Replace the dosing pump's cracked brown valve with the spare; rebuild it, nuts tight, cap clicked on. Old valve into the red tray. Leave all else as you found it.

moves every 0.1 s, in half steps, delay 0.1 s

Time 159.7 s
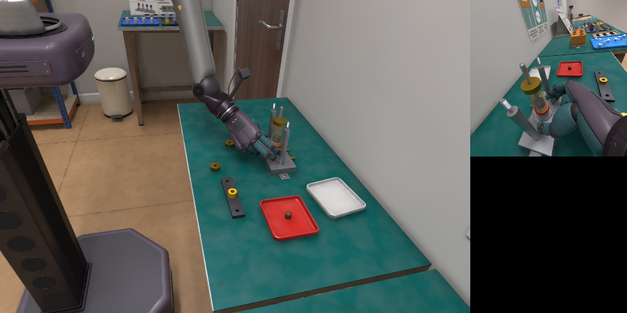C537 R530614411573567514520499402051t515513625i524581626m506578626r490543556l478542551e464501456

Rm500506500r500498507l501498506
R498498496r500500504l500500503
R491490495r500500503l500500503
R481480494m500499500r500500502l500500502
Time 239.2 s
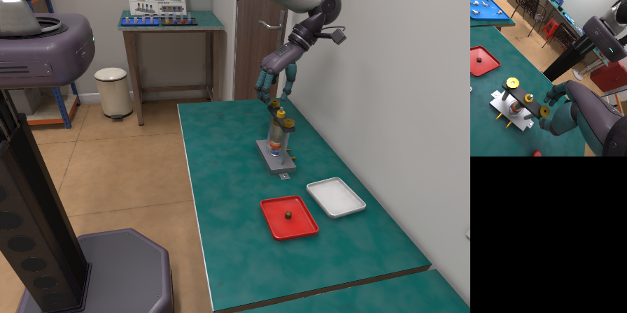C537 R530583424501600501419502442032t515523624i524571625m506571625r490540566l479539559e466502454

R498496498496344500500e369510616
R498494498496344498500e368496600
R498494496498344498500e372486582
R500492496498344496500
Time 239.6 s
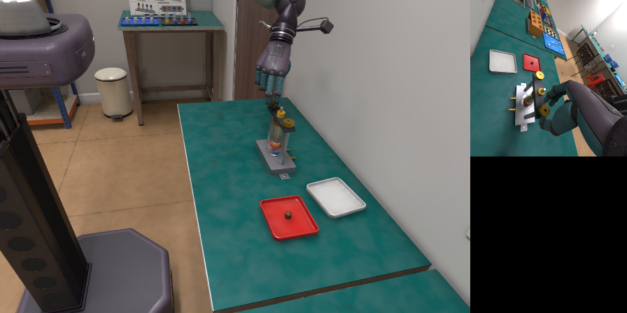C537 R530584424499600502489502401032t515523624i524571625m506571625r490540566l479539559e446502470

R499492494498346496500
R497494494498354496500
R495498492498362496500
R496496496497392494500
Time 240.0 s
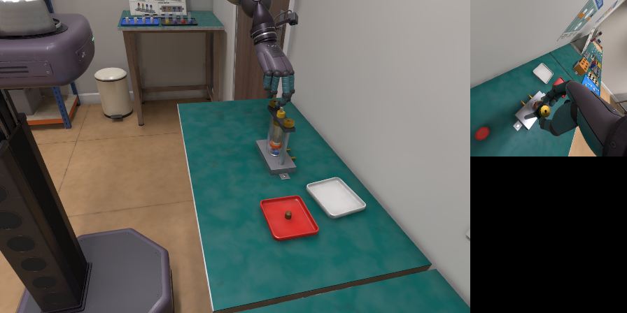C537 R530583424498600501565503424032t515523624i524571625m506571625r490540566l479539559e440484468

R496492498497432492500
hold
R496494502500488496500
R498498500
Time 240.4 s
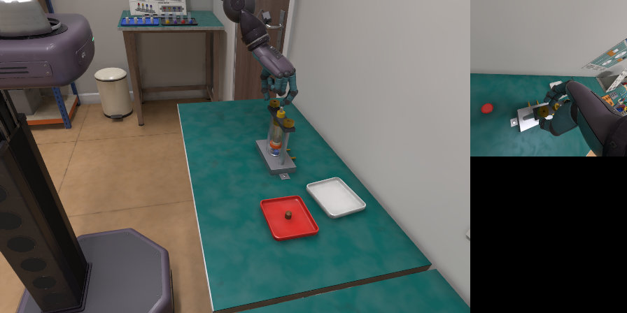C537 R530583424500600499589500454032t515523624i524571625m506571625r490540566l479539559e445470458

hold
hold
hold
hold
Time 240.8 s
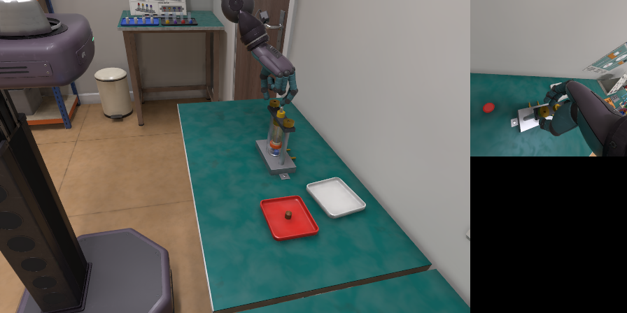C537 R530583424500600500589500455032t515523624i524571625m506571625r490540566l479539559e445469457

R498510496t500505500i500496500m500495500
R498518496
R498518496500502500500i500496500m500495500
R498512498500504500500t500504500i500496500m500495500
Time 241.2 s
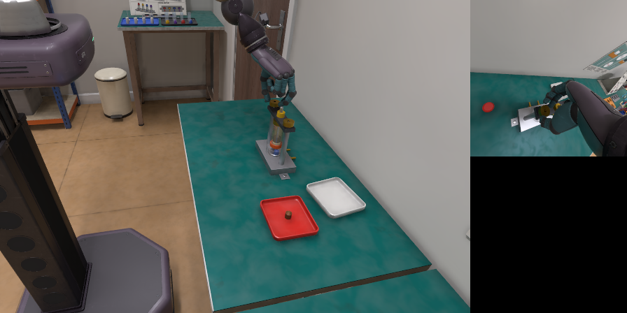C537 R530585424500600500589500454024t515527624i524567625m506566625r490540566l479539559e446471457

R500504498500506500500t500499500i500496500m500495500
R500500498500506500500i499496500m500495500
R498500498500506500500t500504499i499500500m500498499
R498500498502512500500t501512497i499498499m500497498r500500498l500500498
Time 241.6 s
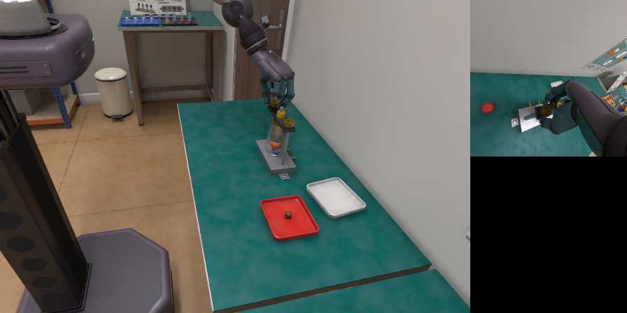C537 R530586424500600500588500452022t515526624i524564625m506562626r490540566l479539559e445473459

R498502496502544500500t501519495i499495498m500494497r500500497
R498500496502582500500i499493498m499492497r500500497l501500497e446644600
R500500498500614500500r500500497
R500498500498636500500t502517495r500500497l501500498
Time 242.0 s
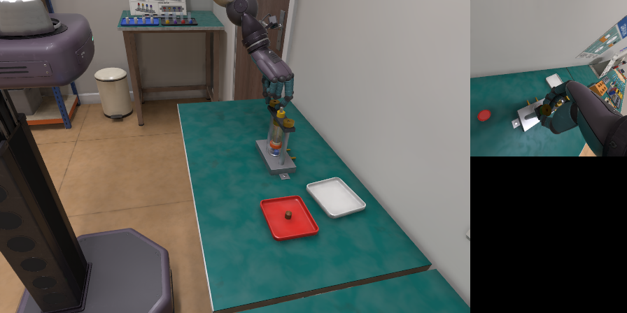C537 R530586424499600501567501426019t515529624i524564625m506562625r490540562l479539556e439489471

R500498498498648500500m500493497r500500497l500500498
R498498498498652500500r500500497l500500498
R498500496498654500500
R498500496498654502500m500492497r500501498l500501498
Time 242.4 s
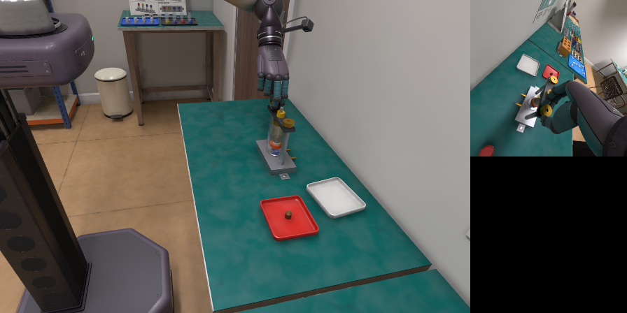C537 R530586424501600501494501400019t514529624i524564625m506563625r490540559l479539554e446508471

R498500496498656502500
R498498496500656502500
R498498496500654502500r499501498l500501499
R497498494502654502500
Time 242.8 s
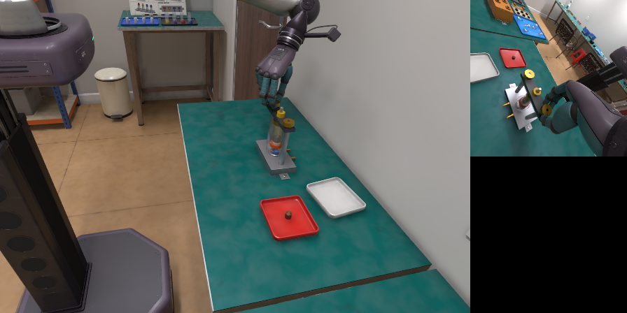C537 R530586424502600500422501438019t514529624i524564625m506563625r490541557l479541552e465512457

R497498494502654502500e585472387
R497498494504654502500r500502499l500501499e571450392
R497498494504654502500
R497498494504656502500
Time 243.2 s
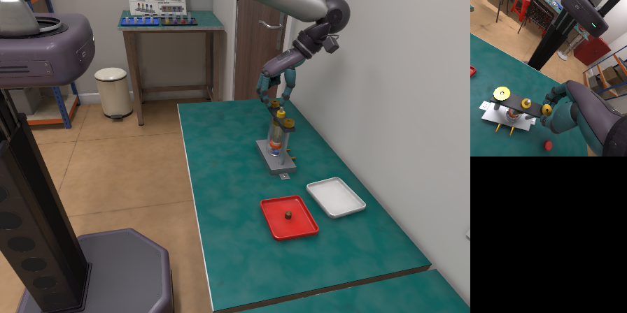C537 R530586424501600499401501514019t514529624i524563625m506563625r490543556l478542551e476506441

R498498496502656502500
R498498496502656502500
R498498496502656502500
R498498496502656500500
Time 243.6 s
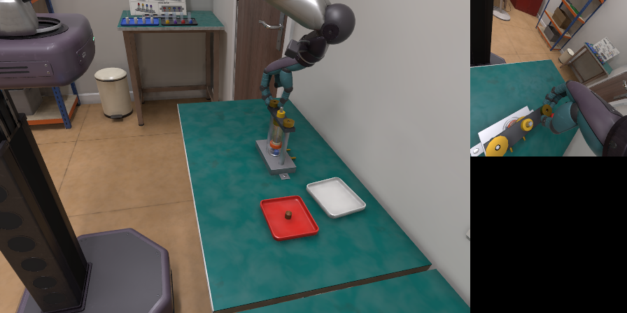C537 R530586424500600499444501583019t514529624i524563625m506563625r490543556l478542551e477497437

R498498496502656500500
R498498496502656500500t504517495
R498498496502656500500
R498498496502656500500
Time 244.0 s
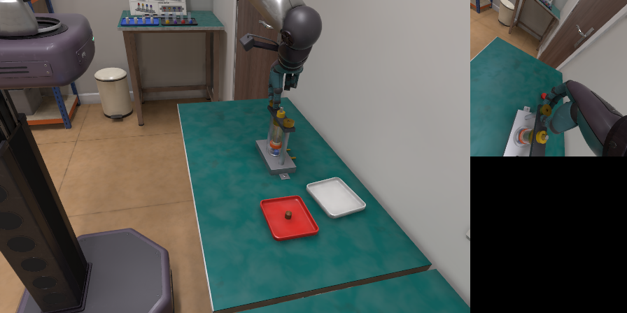C537 R530586424500600500513500599019t515529624i524564625m506563625r490543556l478542551e472488440

R496498496500656498500e419444569
R496498496500656498500
R496498496500654500500e407462574
R496498496500654500500t502515496m500494498
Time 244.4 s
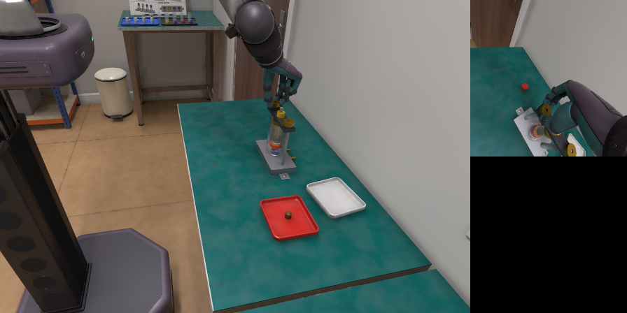C537 R530586424500600500587500549019t516529624i524564625m506562625r490543556l478542551e458477451

R496496496500622498500t501507498i500497499m500497499
R496496496500578498500t500499500i500501500m500501500
Rt500497500i500503500m500502500
Rt501496500i500504500m500504500
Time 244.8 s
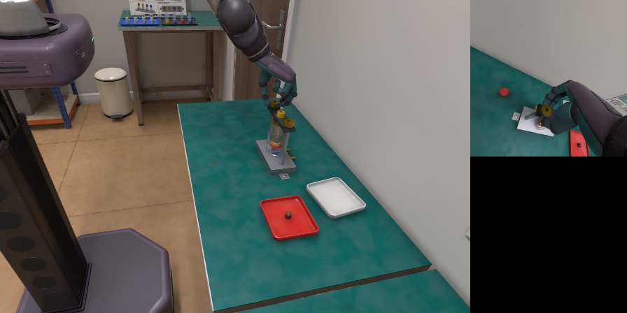C537 R530586424500600501600500500022t515527624i524565625m506564625r490543556l478542551e450473456

Rt501495500i500506500m500507500r500499502l500499501
Rt500497500i500503500r500498506l501498505
R498498498i500502500m500503500r500499505l500499503
Rr500499503l501498505
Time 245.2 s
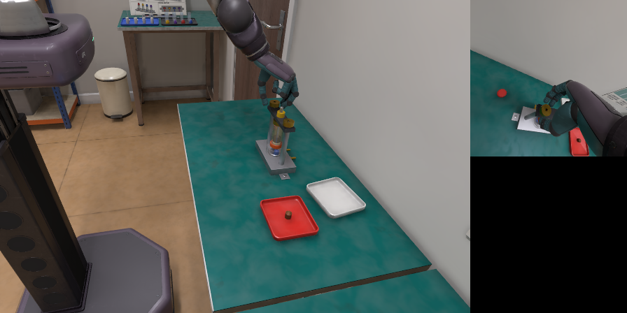C537 R530586424500600500600500497032t515523624i524570625m506571625r490541560l478540555e449472456

R498492498r500500502l500499504
R498482498r500500502
R498480498500468500500r500500502l500500502
R500484496500422500500r500500502e531516485
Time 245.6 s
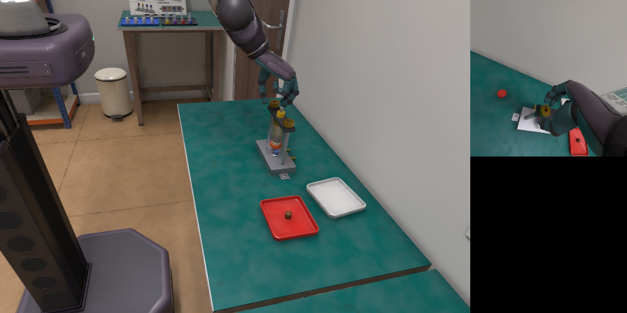C537 R530584424500600500600500499033t515523624i524570625m506571625r490541563l478539558e449471455

R500492496500380500500r500500502l501500501e561534470
R500496496500358498500r500500502e581540449
R498498496500348498500
R496498496502346500500r500499501
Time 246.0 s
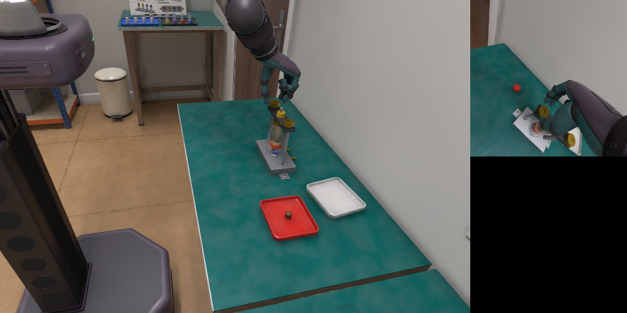C537 R530583424500600499578501562033t515523624i524570625m506571625r490541565l479539559e459476449

R496498496502344500500e583556431
R495498494502344502500
R495498494502344502500
R495498494500344502500
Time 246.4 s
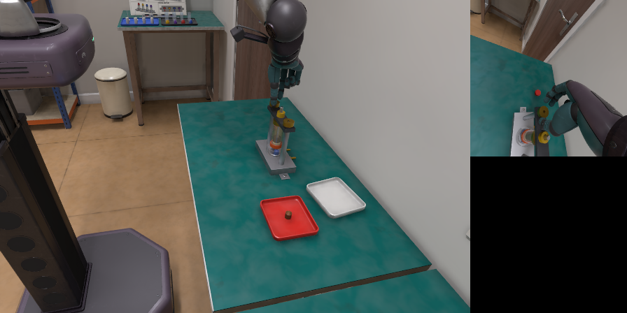C537 R530583424501600499517501599033t515523624i524570625m506571625r490540566l479539559e468482441

R495500494500346502500
R497500494500346502500
R498500496500346502500
R498498496500346502500
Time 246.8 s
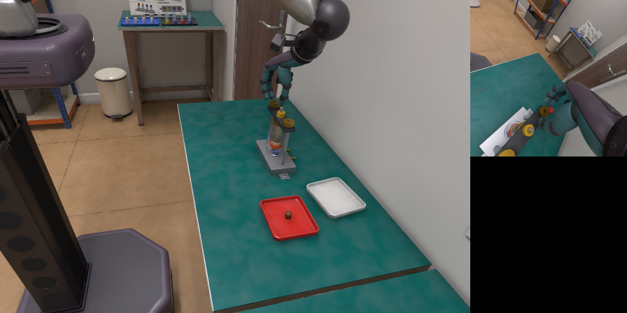C537 R530583424501600500438501578033t515523624i524570625m506571625r490540566l479539559e476492436

R498498498498346502500
R498498498498346502500
R500498500498346502500
R500500500498346500500
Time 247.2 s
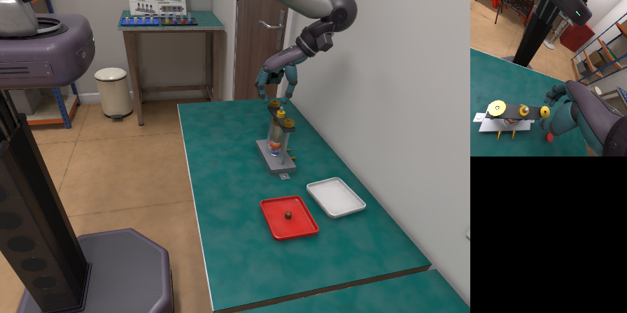C537 R530583424501600501400501496033t515523624i524570625m506571625r490540566l479539559e475502441

R500498500498346500500
R498498500498344500500e407496612
R498498500498344500500e386504620
R498496500496344500500e372512620
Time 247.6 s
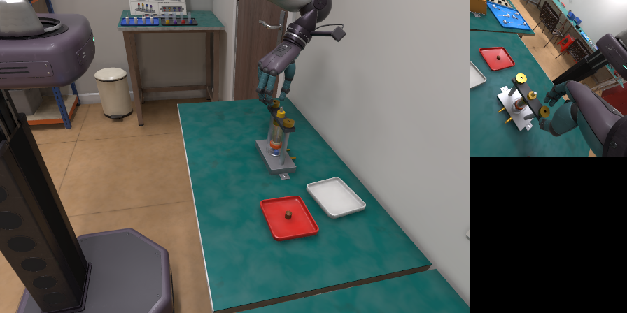C537 R530584424500600502435501424033t515523624i524570625m506571625r490540566l479539559e463502457

R498494498496344498500
R498494498498344498500e370492588
R498492496498344498500
R498494496498346496500
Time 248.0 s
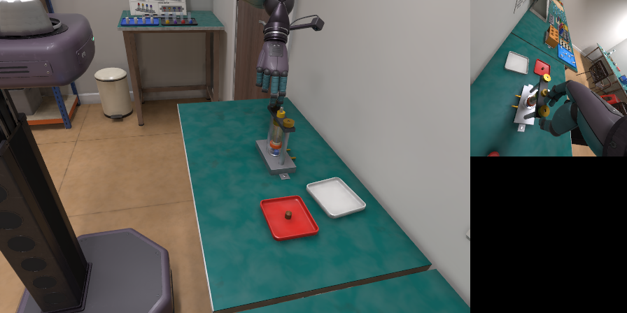C537 R530584424498600502514502401033t515523624i524570625m506571625r490540566l479539559e443501472

R497494494497352494500
R495498492498360496500
R495496494497380494500
R498492496497420494500
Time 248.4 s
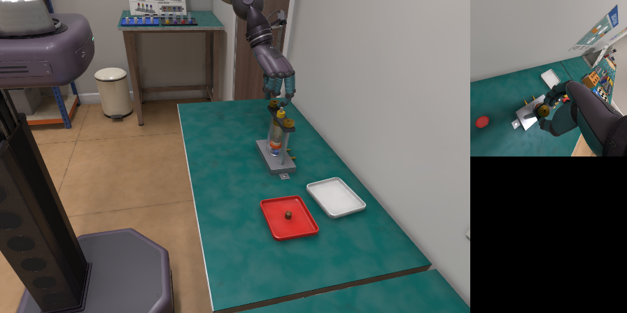C537 R530584424497600501574502433033t515523624i524570625m506571625r490540566l479539559e440486469

R498490500499456494500
hold
hold
hold
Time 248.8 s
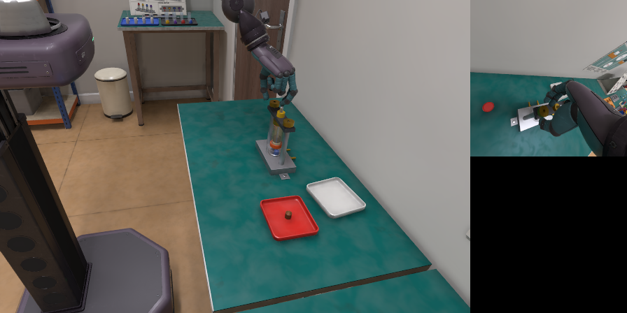C537 R530583424500600500589500455033t515523624i524570625m506571625r490540566l479539559e445470457

hold
R498510498t500505500i500496500m500495500
R498520498
R498522498500504500500i500496500m500495500
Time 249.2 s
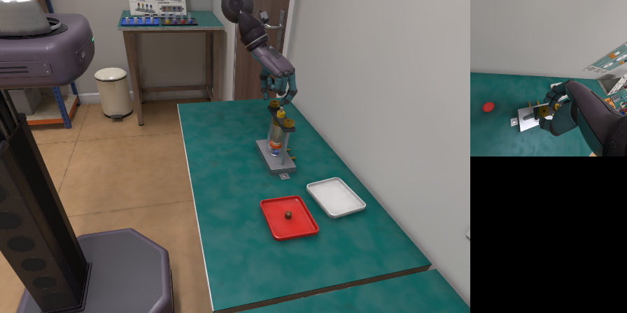C537 R530584424500600500589500455026t515526624i524567625m506567626r490540566l479539559e446470456

Rt500504500i500496500m500494500
R500504498500506500500i500496500m500495500
R500500498500506500500t500499500i500498500m500499499
R498500498500506500500t500506498i499499499m500497498
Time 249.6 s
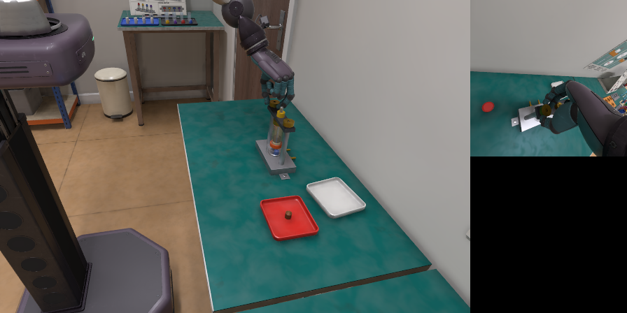C537 R530586424500600500588500452022t515527625i524564625m506563626r490540566l479539559e446472458

R498500498500512500500t501513496i499496498m500494497r500500497l500500498
R498500496502544500500t502517495i499493498m500492497
R500500496502582500500r500500497l501500497e444644600
R500498498500616500500r500500497
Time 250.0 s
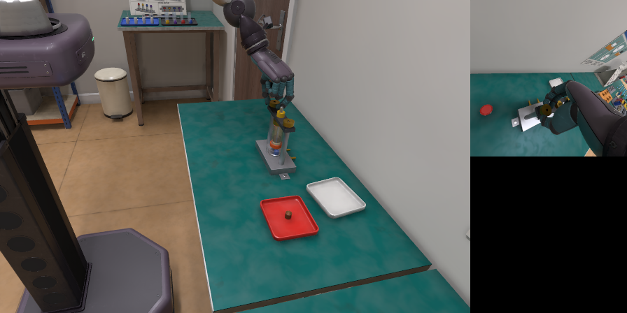C537 R530586424499600501578501437019t516529624i524564625m507562625r490540563l479539557e441482467

R500498500498636498500r500500497l501501498
R500498500498648498500r500500497l500500498
R498498498498652500500
R498498498498654500500r500501497l500500498
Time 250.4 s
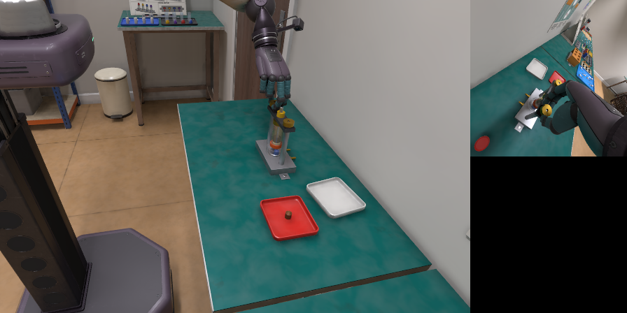C537 R530586424500600501514501401019t514529624i524563625m507563625r490540560l479539555e442506473

R498498496498654502500
R498498496498654502500
R498498496500654502500m499492497r499501498l500501498
R497498494500654502500
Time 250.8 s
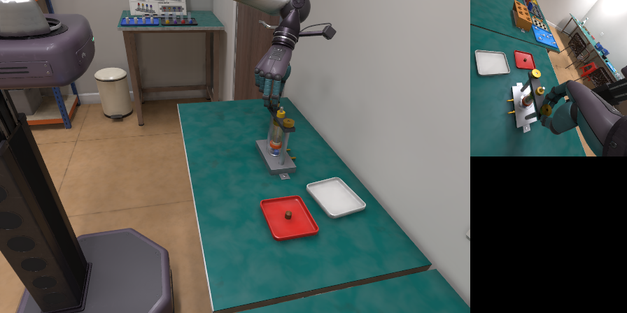C537 R530586424501600500437501423019t515529624i524564625m506563625r490541557l479540553e460512461

R497498494502654502500
R497498494502654502500r500502499l500501499e588472384
R499498494504654502500e569452392
R497496494504656502500
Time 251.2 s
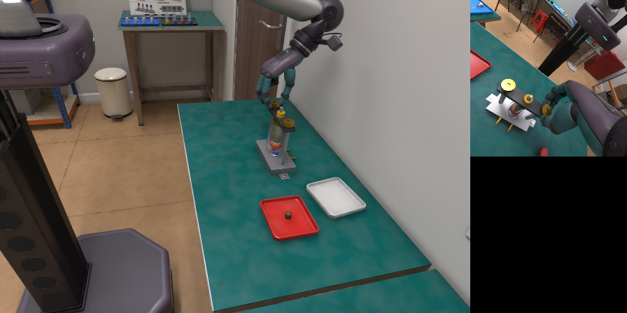C537 R530586424501600499400501494019t515529624i524563625m506562625r490543556l478542551e474509444

R497496494504656502500e533436430
R498496496502656502500
R498498496502656502500t504517496m500493498
R498498496502656500500
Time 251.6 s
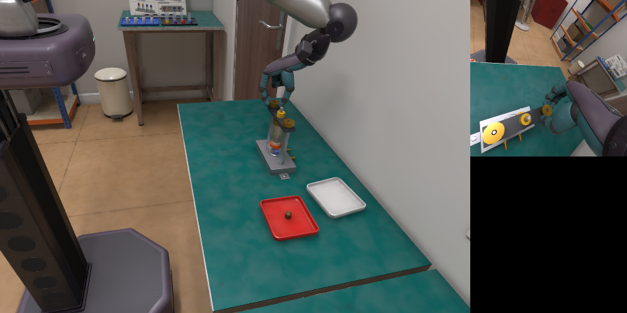C537 R530586424500600499421501561019t514529624i524563625m506562625r490543556l478542551e477502437

R498498496502656500500
R498498496502656500500
R498498496502656500500e452432539
R498498496502656498500
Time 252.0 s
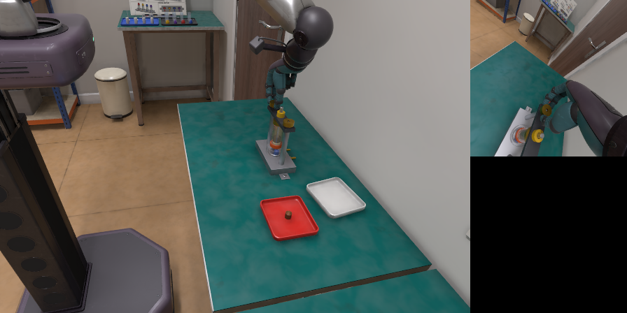C537 R530586424500600500503500600019t515529624i524564625m506563625r490543556l478542551e473488439

R496498496500656498500
R496498496500656498500e421446569
R496498496500656500500
R496498496502654500500
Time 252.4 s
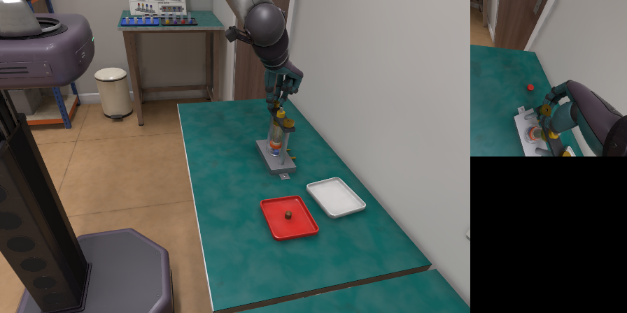C537 R530586424500600500575500566019t516529624i524564625m506562625r490543556l478542551e461479449

R496498496500654498500t502515495m500494497e411460557
R496496496500622498500t501507498i499498499m500497499
R496496496500578498500t500499500i500501500m500501500
Rt500497500i500503500m500502500
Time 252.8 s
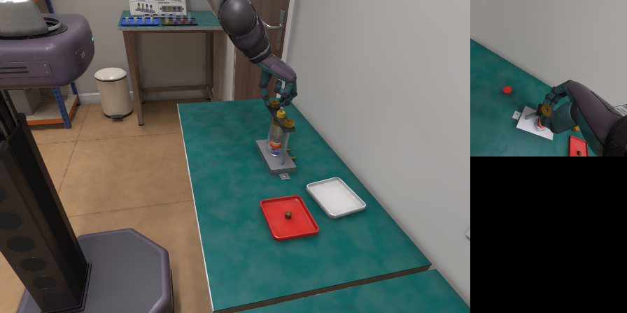C537 R530586424500600500600500503021t515528624i524564625m506563626r490543556l478542551e450473455

Rt501496500i500504500m500504500
Rt500495500i500506500m500507500r500499502l500499501
Rt500497500i500503500r500498506l501498505
Rm500503500r500499504l500499504
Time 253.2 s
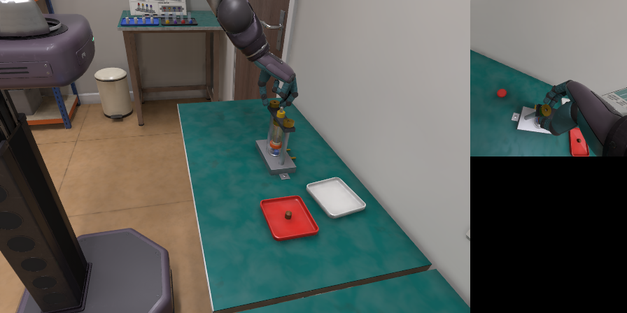C537 R530586424500600500600500497032t516523624i524570625m506570626r490542558l478540553e450472456

R498498498r500497504l500499503
R498492498t499500500r500498504l500500502
R498482498e494486497
R498480498500468500500i500500501l501500502
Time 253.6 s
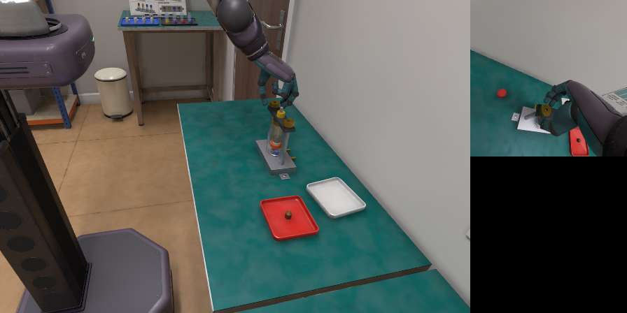C537 R530585424500600500600500497032t515523624i524570625m506570626r490539563l478540556e449472455

R500484498500422500500r500500502
R500492496500380500500l500500502
R502496496500358500500r500501501l500500502e583536445
R498498496500348500500r500501501
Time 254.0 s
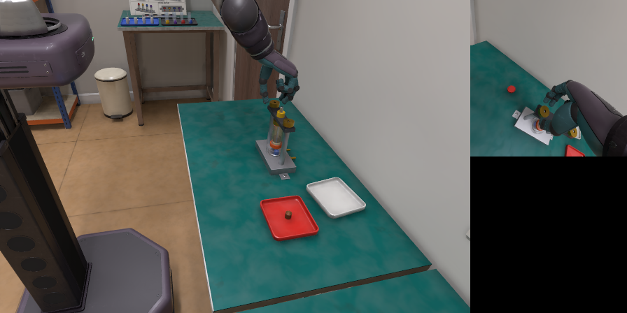C537 R530583424500600499589501545032t515523624i524570626m506570626r490539565l478540559e456474451

R496498496502346500500
R495498494502344500500e583556431
R495498494502344502500
R495498494502344502500
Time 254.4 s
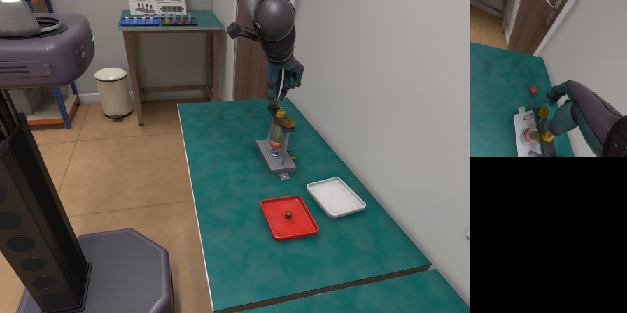C537 R530583424501600499537501593032t515523624i524570626m506570626r490540566l478540559e466479443

R495500494502344502500
R495500494502344502500
R495500494500346502500
R498498496500346502500
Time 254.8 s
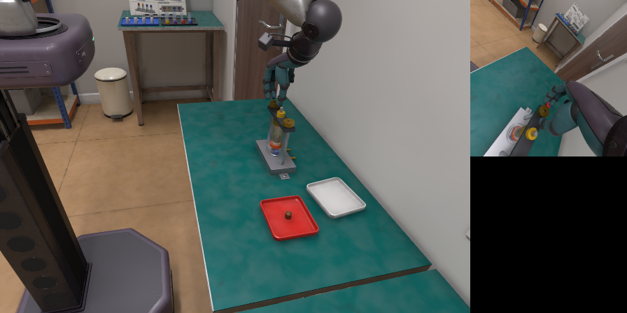C537 R530583424501600500446501584032t515523624i524570626m506570626r490540566l478540559e476492435

R498498498498346502500
R498498498498346502500
R498498498498346502500
R500498500498346502500
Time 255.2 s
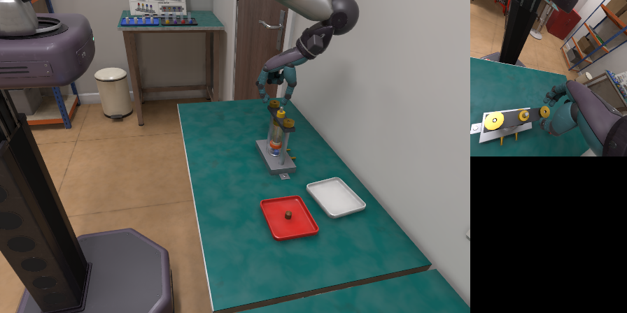C537 R530583424501600500404501527032t515523624i524570626m506570626r490540566l478540559e477500437

R500498500498346502500
R500498500498346500500
R498498500498344500500e409496612
R498498500498344500500e384506623
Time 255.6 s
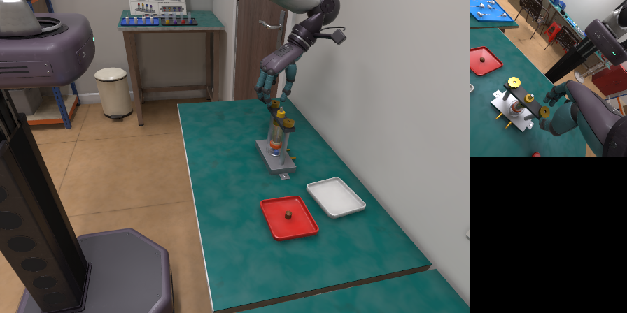C537 R530584424501600501421501439032t515523624i524570626m506570626r490540566l478540559e467502453

R498496500498344500500e370510620
R498494498498344498500
R498494498498344498500e368490588
R498494496498344496500
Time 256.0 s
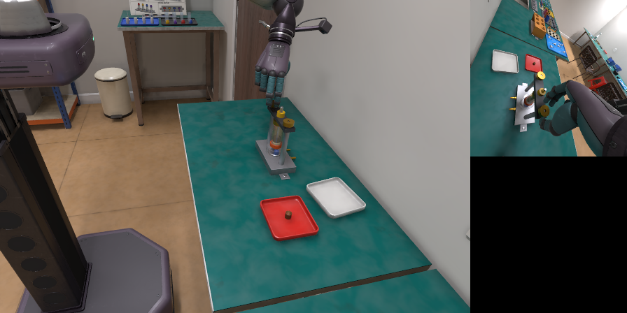C537 R530584424499600502493502400032t515523624i524570626m506570626r490540566l478540559e448502469

R498494496496344496500
R499494494498350496500
R497496492498360496500
R495496494497382494500
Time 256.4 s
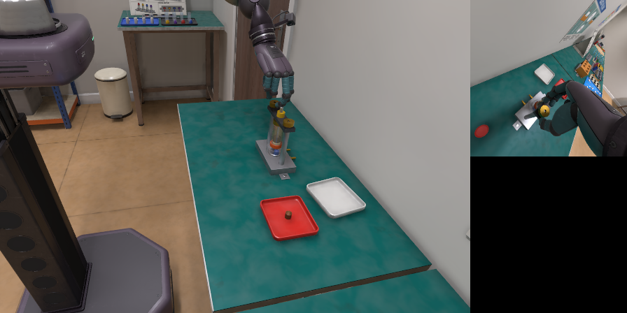C537 R530584424498600501561502421032t515523624i524570626m506570626r490540566l478540559e439492472

R496492498497420494500
hold
hold
hold
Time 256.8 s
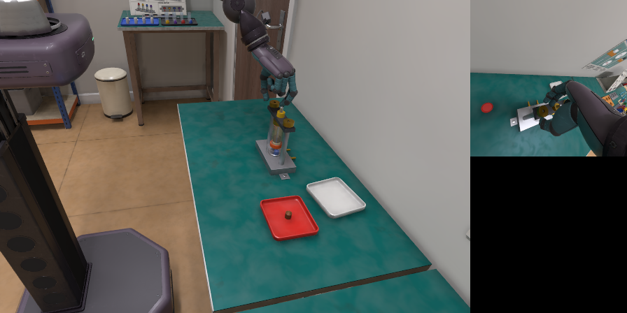C537 R530583424499600499589500454032t515523624i524570626m506570626r490540566l478540559e445470457

hold
hold
R498512496t500505500i500493500m500495500
R498520496
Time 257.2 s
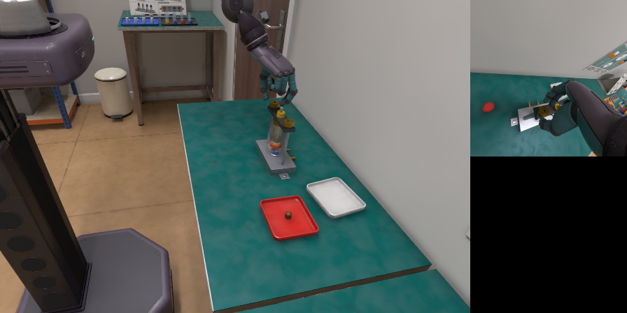C537 R530583424500600500589500454030t515524624i524568626m506569626r490540566l478540559e445469457

R498522498502502500500t500505500i500493500m500495500
R500512498502504500500t500504500i500498499m500494500
Rt500499500
R498500498500506500500t500500499i499497499m500499499
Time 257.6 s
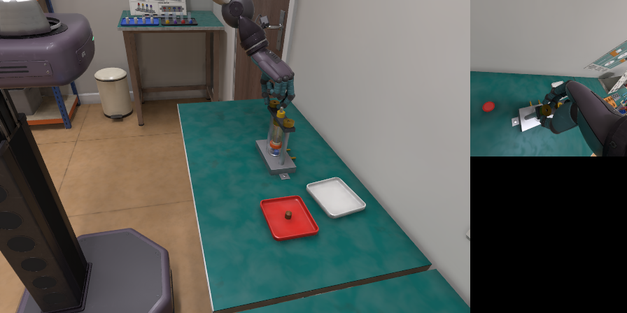C537 R530586424500600500588500453021t515527625i524564626m506563626r490540566l478540559e447471457

R498500498500506500500t501507498i499494499m500498498r500500499
R498502498500514500500t502515496i498491498m500495497r500500497l501500498
R498502496500544500500t502518495i498489497m500492497
R498500496500582500500r500500497l501500497
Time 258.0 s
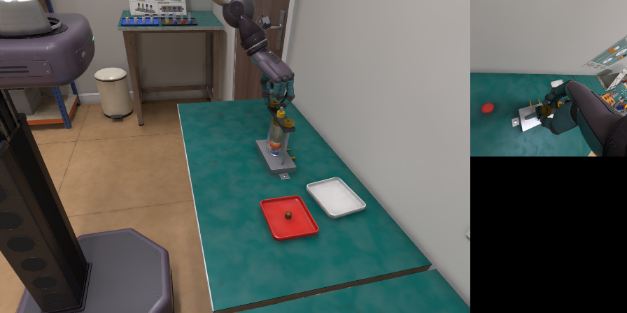C537 R530586424500600501584501446019t515529624i524563626m506562625r490540564l479540558e444476462

R498498498500614500500r500500497e448682600
R498498500500636500500r500500497l500500498
R498498500498648500500r500500497l500500498
R498500498498652500500
